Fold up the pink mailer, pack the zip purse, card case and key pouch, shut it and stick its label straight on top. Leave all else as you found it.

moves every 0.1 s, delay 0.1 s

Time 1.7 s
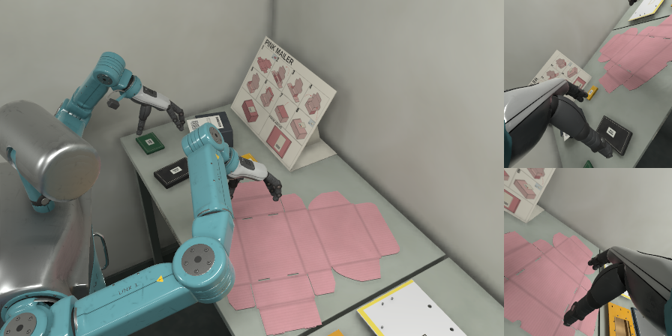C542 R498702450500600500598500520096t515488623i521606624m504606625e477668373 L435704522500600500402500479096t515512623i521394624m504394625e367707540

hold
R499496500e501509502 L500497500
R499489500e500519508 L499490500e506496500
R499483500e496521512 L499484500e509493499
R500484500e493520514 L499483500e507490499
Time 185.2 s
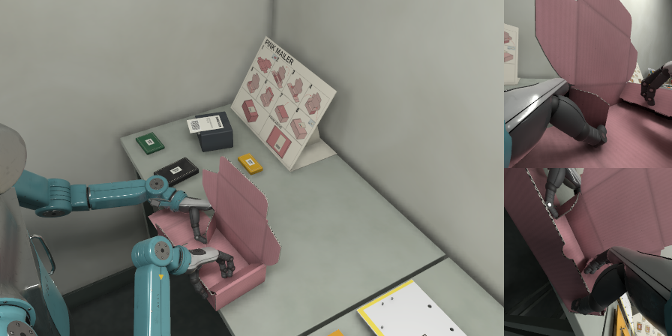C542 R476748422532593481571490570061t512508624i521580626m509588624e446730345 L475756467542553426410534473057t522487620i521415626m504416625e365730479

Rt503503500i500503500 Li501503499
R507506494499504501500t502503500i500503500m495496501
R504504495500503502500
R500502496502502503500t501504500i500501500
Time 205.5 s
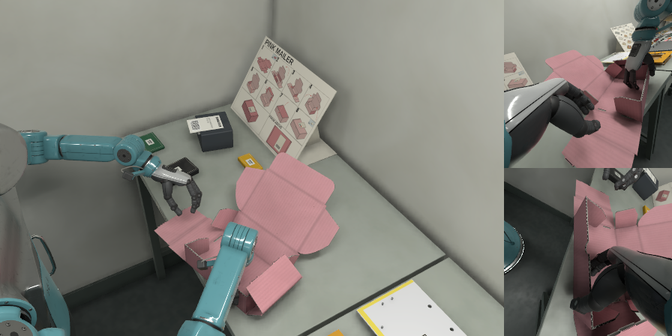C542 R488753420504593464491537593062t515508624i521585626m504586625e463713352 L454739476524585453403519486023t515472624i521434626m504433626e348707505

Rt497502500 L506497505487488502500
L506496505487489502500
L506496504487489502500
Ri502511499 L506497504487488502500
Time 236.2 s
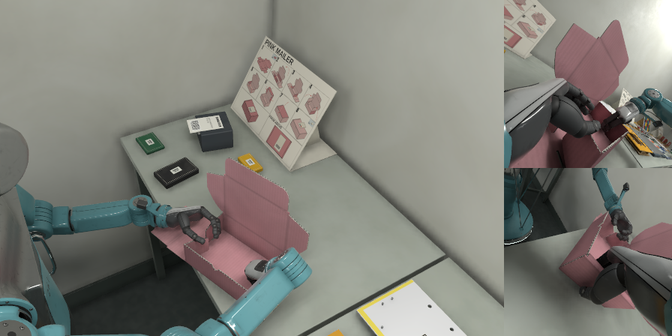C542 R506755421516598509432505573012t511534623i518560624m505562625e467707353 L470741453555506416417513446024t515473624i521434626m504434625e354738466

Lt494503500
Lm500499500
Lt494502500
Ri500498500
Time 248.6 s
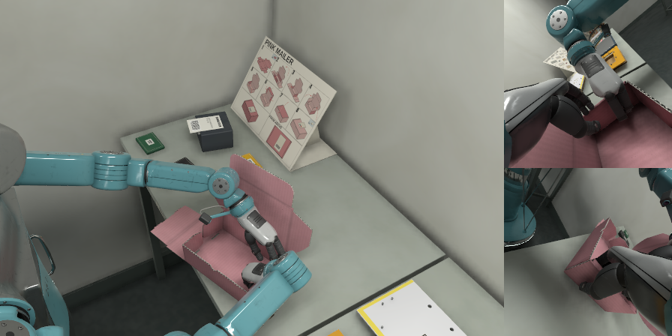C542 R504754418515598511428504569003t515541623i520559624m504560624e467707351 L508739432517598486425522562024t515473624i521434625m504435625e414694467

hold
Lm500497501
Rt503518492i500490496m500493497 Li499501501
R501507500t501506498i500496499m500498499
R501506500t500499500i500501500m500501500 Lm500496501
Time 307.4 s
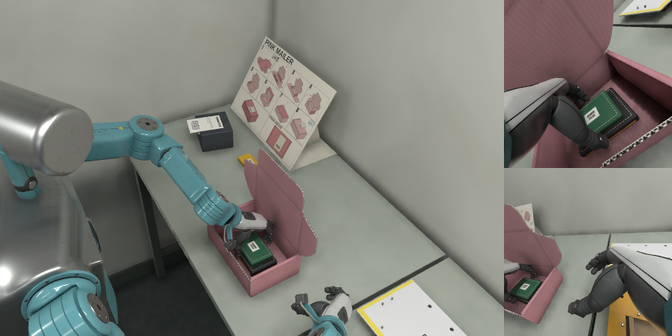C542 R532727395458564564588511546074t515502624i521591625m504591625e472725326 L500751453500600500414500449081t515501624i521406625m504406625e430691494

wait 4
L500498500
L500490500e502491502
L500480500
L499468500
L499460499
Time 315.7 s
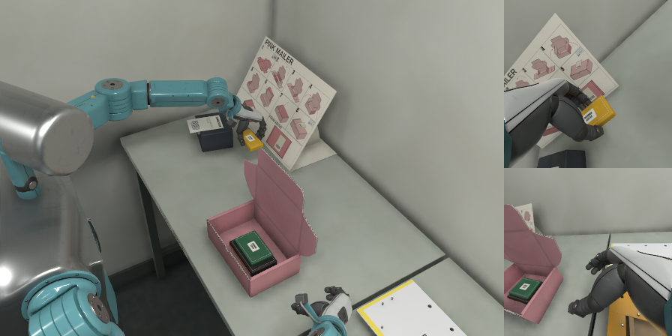C542 R532727395458564564588511546074t515502624i521591625m504591625e472725326 L500732544500600500413500450042t515483624i521426626m504425625e408676518

L483491472
L475496459
L472500453e472496511
L471501451e476496508
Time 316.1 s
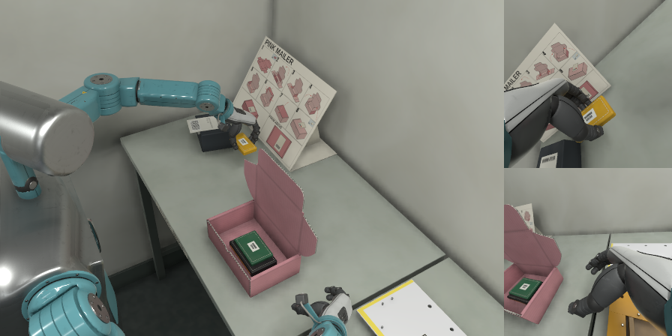C542 R532727395458564564588511546074t515502624i521591625m504591625e472725326 L493728533500600500413501450042t515483624i521426626m504425625e399675523

L471500451e480498506
L471500451e485500504
L471501451e490501502
L474501451
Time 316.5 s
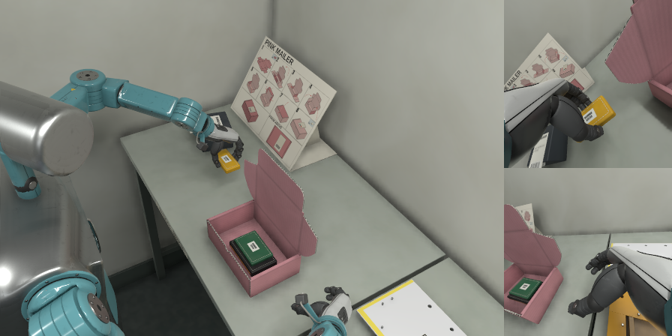C542 R532727395458564564588511546074t515502624i521591625m504591625e472726326 L482728515501600500413501450042t515483624i521426626m504425625e390674526

L487501451
L503501452
L519501453
L529500453e551502479
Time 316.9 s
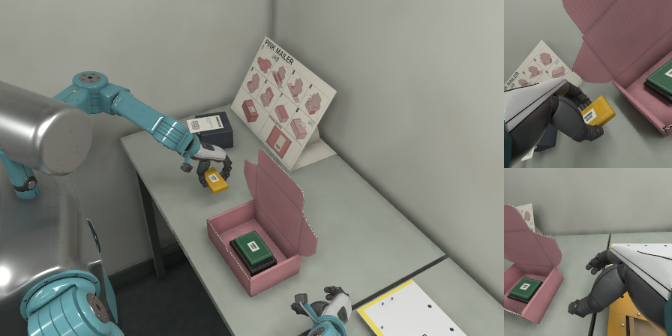C542 R532727396458564564588511546074t515502624i521591625m504591625e472725326 L475728492501600500413501450042t515483624i521426626m504425625e394676524

L533500453e553501474
L533500454e550502470
L533500454e546503467
L532500455e542502464
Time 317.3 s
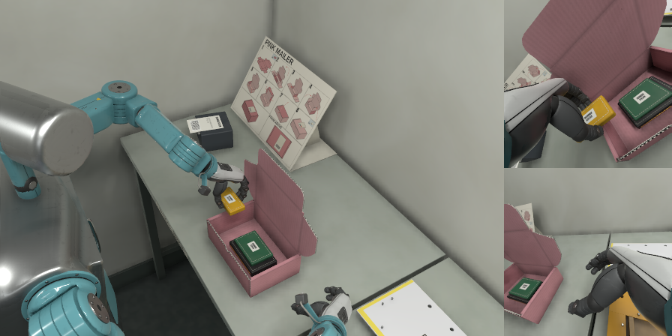C542 R532727395458564564588512546074t515502624i521591625m504591625e472725326 L487729472500600500414500450042t515483624i521426626m504425625e415677513

L528506460
L523514468
L513526482
L505534494
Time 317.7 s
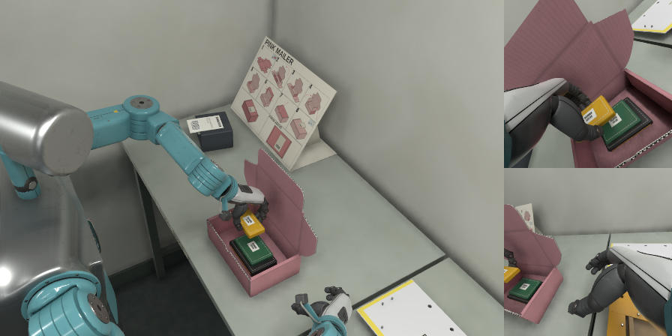C542 R532727395458564564588511546074t515502624i521591625m504591625e472725326 L499731455499600500413499450042t515483624i521426626m504425625e430679499

L500533500e499516496
L500527500e499511497
L500519500
L500512500t501481497i500512498m501506499
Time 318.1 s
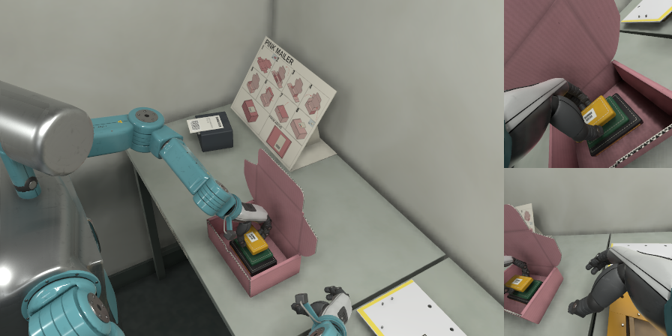C542 R532727396458564564588511546074t515502624i521591625m504591625e472725326 L500745453500600500413500450042t515483624i521426626m504425625e431686496

L499506500t500494499i500504499m500502499
Lt500501500i500499500m500499500
Lt500501500i500499500
Lt500501500i500498500m500498500
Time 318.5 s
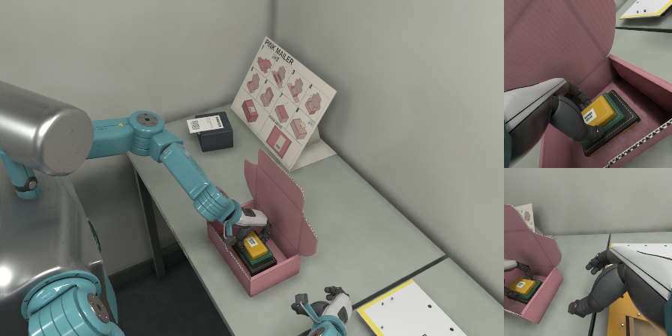C542 R532727395458564564588511546074t515502624i521591625m504591625e472725326 L500748453500600500413500450045t515484624i521425626m504424625e430688495

L500500501500499500500t500502500i500498500m500498500
Lt500505500i500493500m500494500
Lt500507500i500492500m500493500
Lt500504500
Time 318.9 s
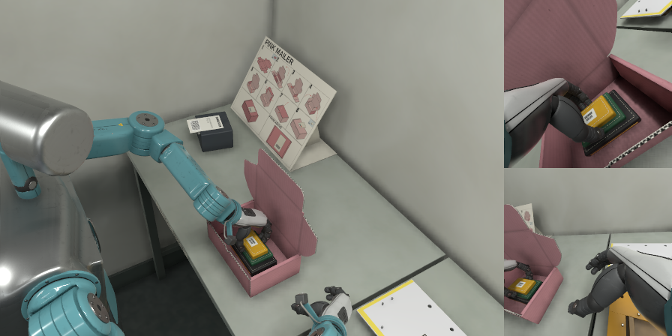C542 R532727395458564564588511546074t515502624i521591625m504591625e472725326 L500748453500600500414500449053t515488625i521420626m504420625e430688495

hold
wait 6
L500499500
L500494500
L500486500
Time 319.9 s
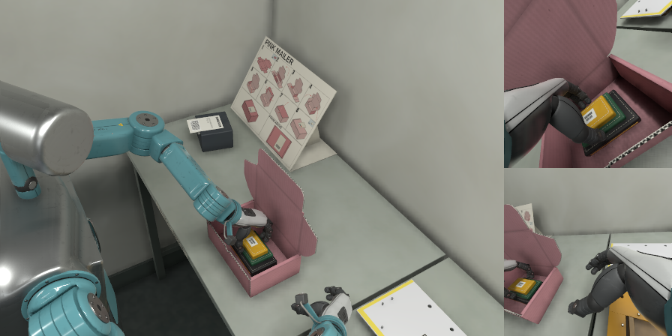C542 R532727395458564564588511546074t515502624i521591625m504591625e472725326 L500748453500600500414500449060t515491625i521415626m504416625e430688495

L500474499
L499465499
L499467500e502481504
L499476500
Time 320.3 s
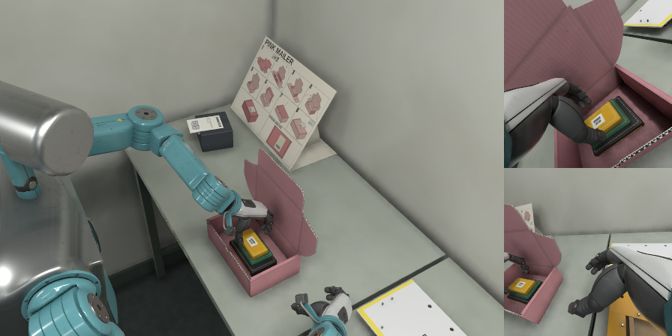C542 R532727395458564564588511546074t515502624i521591625m504591625e472725326 L500738453500600500414500449060t515491625i521415626m504416625e431683496

L500487500
hold
hold
hold
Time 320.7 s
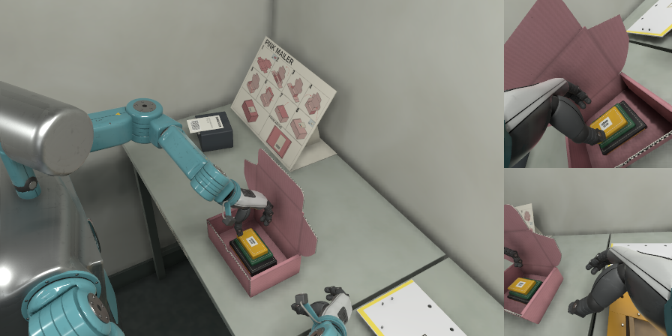C542 R532727395458564564588511546074t515502624i521591625m504591625e472725326 L500731453500600500414500449060t515491625i521415626m504416625e431679497

R501499502499502503500t500506500i500495500m500495500 L492500510497500499500t500505500i500495500m501494500
R502498504498504507500 L483499522494501498500t500507500i500493500m501493500
R503496507497506511500i500495500m500495500 L473498536490501497500m500494500
R503496507497508513500t500503500m500499500 L468498543488500496500e444502546
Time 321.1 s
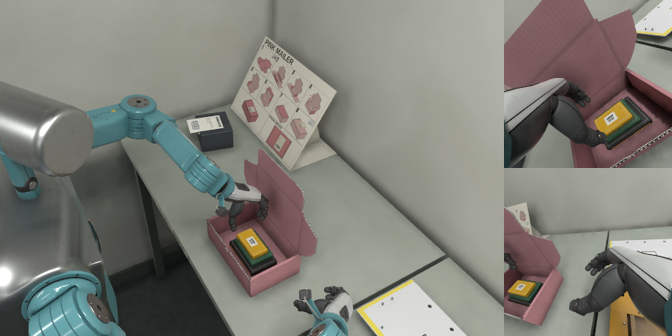C542 R533727397456562565589518542065t515507624i521587625m504587625e473725326 L495731459502600494413499450071t515496625i521410626m504410625e426680503

R503496507497508514500t500510500i500494500m500497500 L465498546487500496500e435500543
R503495508496508514500t500502500i500498500m500499500 L465499546486501496500e431499536
R503496508496508514500t500507500i500495500m500496500 L465499547486501496500e429497528
R502496508496508514500t500496500i500502500m501500500 L465499547486500496500e428495520
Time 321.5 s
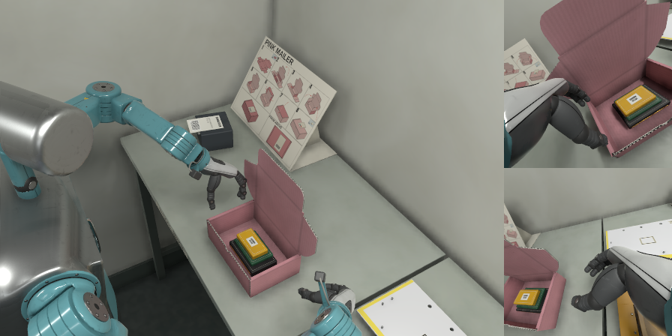C542 R534725400452556568587539530056t515513624i521583625m504585625e477722330 L481730478508596474413494451074t515498625i521409626m504409625e400680521

R501495507496508514500 L465498547486500496500e432492512
R501495507496509514500m500501500 L468499546487500496500e441491505
R501495508497508514500t500498500i500501500 L484499544487500496500
R501495508497508514500 L503500541486501496500
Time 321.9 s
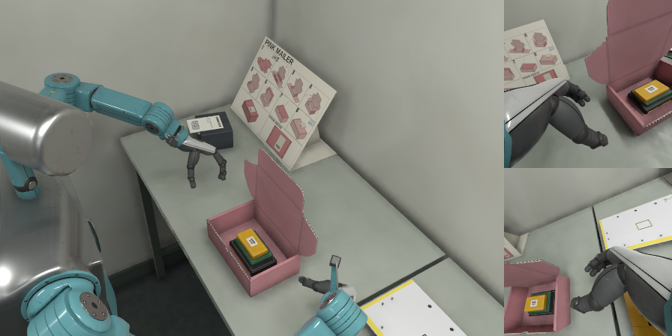C542 R534723403450550571581556518059t515510624i521584625m505584625e481719334 L469729495513590458412490453074t515498625i521409626m504409625e372678528

R502496507496508514500 L525501538486501496500
R501495507496508514500 L540501535487500495500
R500495508496508515500e509491507 L545501534487500495500
R499494508497508515500e510489502 L544502530487500496500
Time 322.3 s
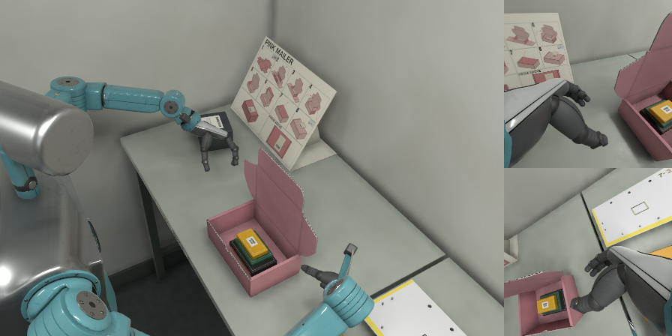C542 R535720407449541575567574505060t515509624i521584625m504584625e485716339 L480729513518577438411486457074t515498625i521409626m504409625e375680527

R499493507497508514500e509488499 L535502515487500496500
R499493507496508514500e509487500 L524502496487501495500
R498493507496508514500e509487500 L509502473487501495500
R498493508496508514500e508487501 L497504456487500496500
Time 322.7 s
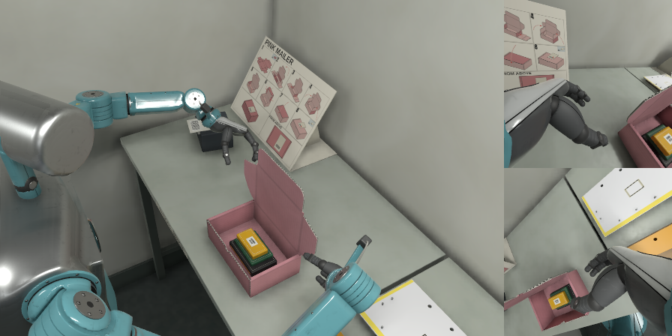C542 R535717410450535579551586495060t515509624i521584625m504584625e489711339 L493729517521563426410483460074t515498625i521409626m504409625e392687523

R498493508497508514500e508488501 L492509455487500496500
R498492508497509514500e508488501 L493516462488500496500
R498493508496509514500e507488502 L499522474490500497500
R498492509496508514500e507487503 L505523481493500497500
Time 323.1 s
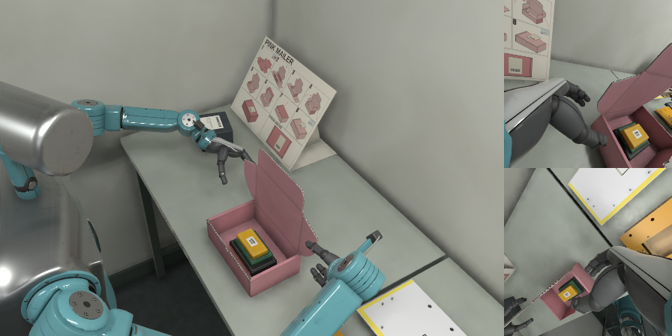C542 R534713414454528584528595484060t515509624i521584625m504584625e493706340 L491733498524545414409481464074t515498625i521409626m504409625e386694522

R497491509497508514500e507487503 L509516480496500498500
R497491509497508514500e507487503 L511507476
R497491508497508514500e507487503 L512501476
R497491508496508514500e506488504 L510501479
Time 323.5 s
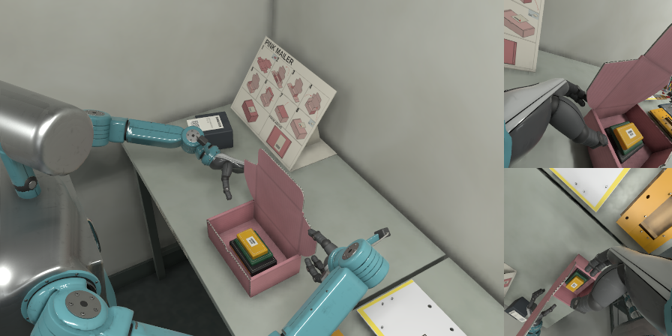C542 R533710418459522588505597478060t515509624i521584625m504584625e495700341 L495738489525540412408481465074t515498625i521409626m504409625e389700518

R497490509496508514500e505490507 L507501487
R497490510497508514500 L503500494
R497490510497508514500e503492509
R497490512497507513500e504489508
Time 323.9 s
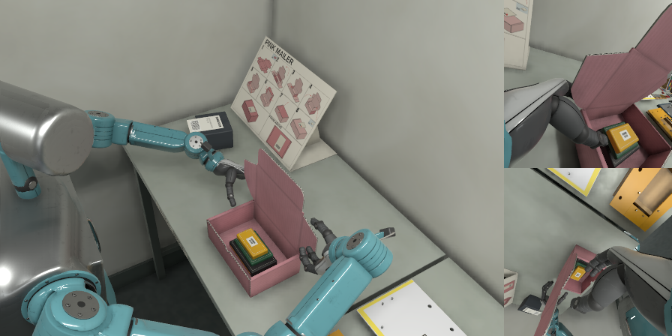C542 R532706422465519592484595474060t515509624i521584625m504584625e498696344 L497739484525541412408481465074t515498625i521409626m504409625e392700518

R499491519498505509500e504488514
R502494524499503505500
R502495523
R501497517
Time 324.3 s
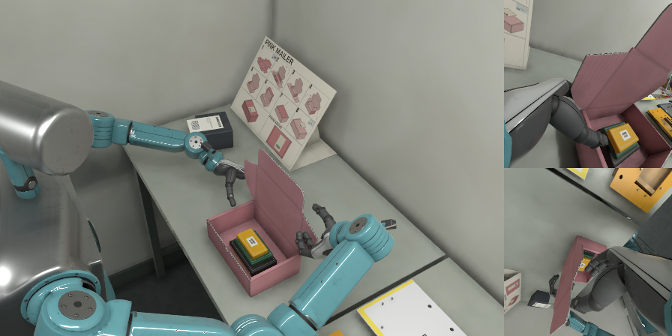C542 R532702429470517594468591473060t515509624i521584625m504584625e499692350 L497739484525541412408481465074t515498625i521409626m504409625e392700517

R501499509500500500500
hold
hold
hold
R497499505 L499503500
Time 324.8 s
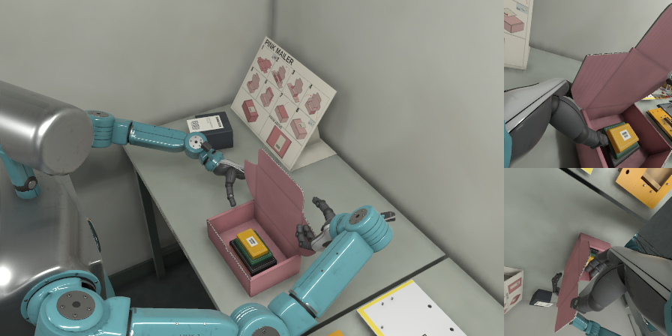C542 R533701434470517594468591473060t515509624i521584625m504584625e499690354 L497739484525541412408481465074t515498625i521409626m504409625e392700517

R494500511 L499507500
R490500518 L498510499
R487500521 L498512499
R488500519 L498513499
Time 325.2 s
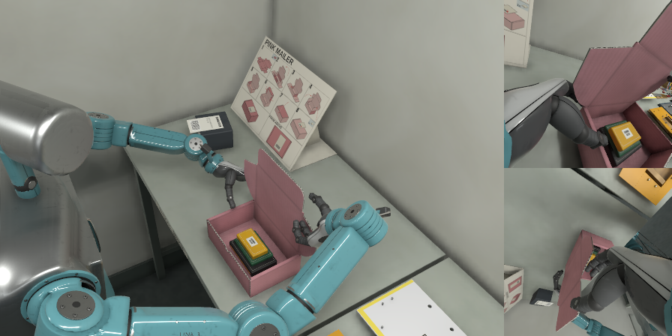C542 R530701438470517594468591473060t515509624i521584625m504584625e499690357 L496741484525541412408481465074t515498625i521409626m504409625e391702517

R491500516 L497514499
R495501509 L497514498t495499500
L498512497t490498500
R500500500 L498510497t489498500
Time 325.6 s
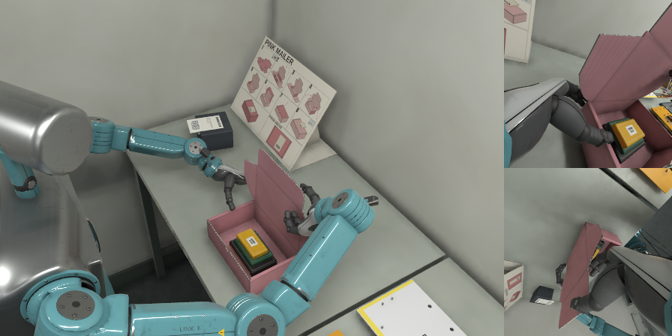C542 R526701445470517594468591473060t515509624i521584625m504584625e498691360 L496745484525540412408481465075t526499624i521409626m504409625e391704515

Lt484497500
Lt483497500
Lt481497500
Lt479496499
R500501499501499496500 Lt477496499
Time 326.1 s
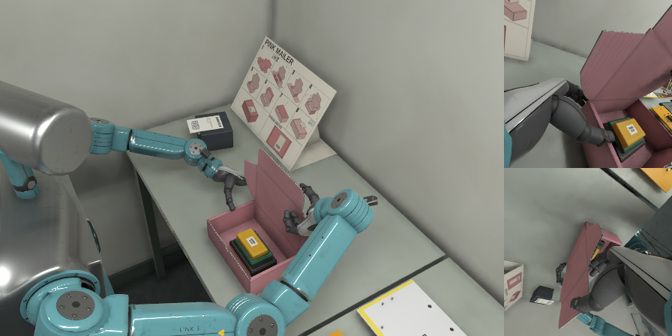C542 R526701445470517594468591473060t515509624i521584625m504584625e498691360 L496745484525539412409480465076t527499624i521409626m504409625e392705515

R498501498502498492500 Lt476495499
R496502496504498488500 Lt477495499
R495502496506498485500 Lt476495499
R494502495506497484500 Lt474494499
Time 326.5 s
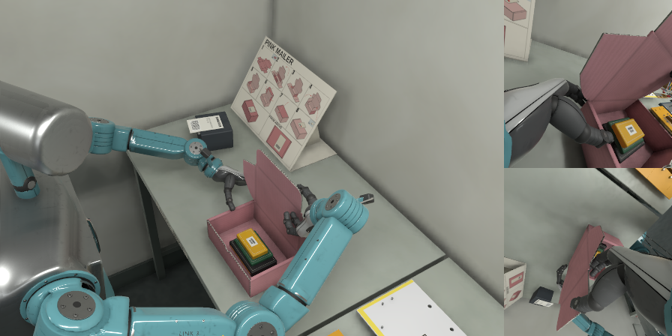C542 R525701444470518594479595475060t515509624i521584625m504584625e498694357 L496745484525539411409479465076t525499624i521409626m504409625e392704515

R494503494506496483500 Lt473494498
R495504495506497483500t499501500i501500500 Lt472494498
R496504495506497483500 Lt471493497
R497505496505497483500t497502500
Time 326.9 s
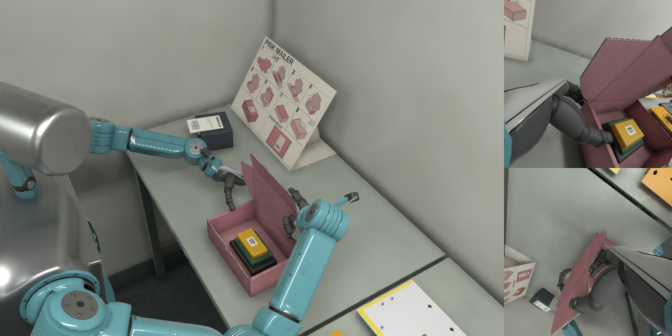C542 R522702442470517594504599483061t517508624i520584625m504584625e496699349 L496744484525539411409479465075t523499624i521409626m504409625e392704515

R498507496505497483500i502501500 Lt471493497
R499509497506497483500t495503500i503501500
R500512497506497482500i503502500
R500516497506497482500t494505500i503504500 Lt471493496
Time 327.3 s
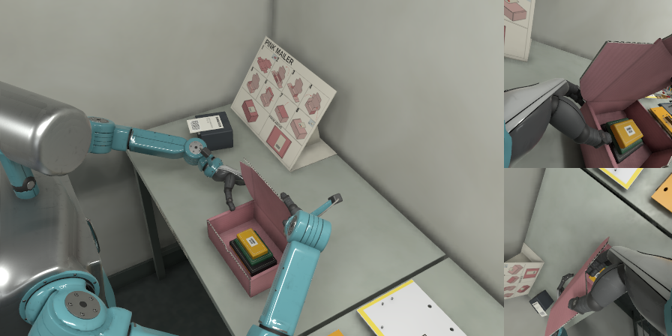C542 R520704440469517594525596491061t518507624i520582625m504584625e493704342 L496744484525538411409479465075t522499624i521409626m504409625e392704515

R500520498505498484500
R502524499503499490500t494507499i502506500e492511487 Lt470493496
R503528501500500498500i502506500
R505527503498501505500t498505500i500498500m500499500 Lt470492496
